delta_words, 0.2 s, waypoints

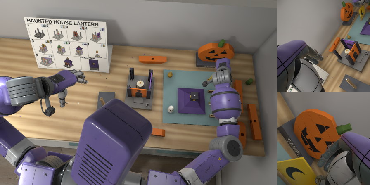R 435 1004 516, 51 86 8, -1 -9 100, 16, tips 15 31 124, 24 63 125, 6 62 125, -10 40 66. L -239 735 294, -1 100 0, -59 0 -80, 96, tips 15 12 123, 21 -106 124, 4 -106 125, -13 -107 122. Base. Camera 1146, 0 93 37, 100 0 0

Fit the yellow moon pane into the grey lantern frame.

R left 1 down 14 away 1 tipaway 0 open 1t500501500i500500500m500500500r500500500 L right 0 B500500500
